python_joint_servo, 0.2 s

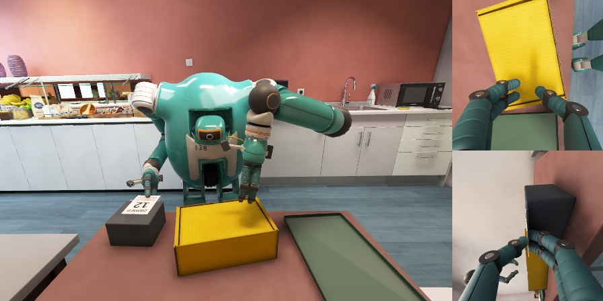R joints -46 -4 -4 136 -65 20 -115, 274 -230 876, 99 12 -3, -3 0 -100, 0, tips 0 -7 145, 12 7 146, -12 7 146. L joints 78 42 -49 106 -100 97 -121, 446 52 948, 3 -18 -98, -96 26 -7, 24, tips 0 21 146, 12 -20 147, -12 -20 146. Torso joints 465. Base. Camera 889 -68 1212, -94 15 -31, 17 99 -3
right.servo_j([-0.804, -0.065, -0.075, 2.372, -1.137, 0.358, -2.001])
right.gripper.move(0.000)
right.move_thumb(0.000, -0.007, 0.145)
right.move_index(0.012, 0.007, 0.146)
right.move_middle(-0.012, 0.007, 0.146)
left.servo_j([1.358, 0.733, -0.858, 1.847, -1.738, 1.689, -2.113])
left.gripper.move(0.024)
left.move_thumb(0.000, 0.021, 0.146)
left.move_index(0.012, -0.020, 0.147)
left.move_middle(-0.012, -0.020, 0.146)
torso.move(0.465)
base.move(0.000, 0.000, 0.000)

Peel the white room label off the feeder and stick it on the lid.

right.servo_j([-0.859, -0.033, -0.095, 2.444, -1.148, 0.339, -1.972])
right.move_thumb(0.000, 0.001, 0.142)
right.move_index(0.012, 0.002, 0.144)
right.move_middle(-0.012, 0.001, 0.144)
left.servo_j([1.358, 0.734, -0.857, 1.851, -1.737, 1.689, -2.111])
left.move_index(0.012, -0.021, 0.147)
